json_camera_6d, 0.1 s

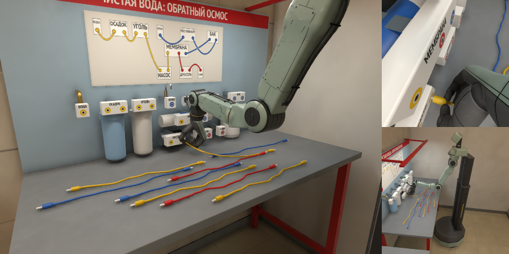R -32 87 1101, -64 73 25, 71 44 55, 0, tips 22 43 129, 25 69 131, 8 53 90, -13 49 80. Base. Camera 396, -1 -97 -24
{"arm": {"position": [-0.032, 0.087, 1.101], "rotation": [-0.288, -0.529, 0.798, 0.711, 0.440, 0.549], "gripper": 0.000, "thumb": [0.022, 0.043, 0.129], "index": [0.025, 0.069, 0.131], "middle": [0.008, 0.053, 0.090], "ring": [-0.013, 0.049, 0.080]}, "base": [0.000, 0.000, 0.000]}

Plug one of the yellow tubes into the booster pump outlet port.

{"arm": {"position": [-0.032, 0.086, 1.101], "rotation": [-0.289, -0.530, 0.798, 0.710, 0.440, 0.549], "gripper": 0.000, "thumb": [0.023, 0.046, 0.127], "index": [0.025, 0.064, 0.128], "middle": [0.008, 0.053, 0.089], "ring": [-0.013, 0.049, 0.079]}, "base": [0.000, 0.000, 0.000]}
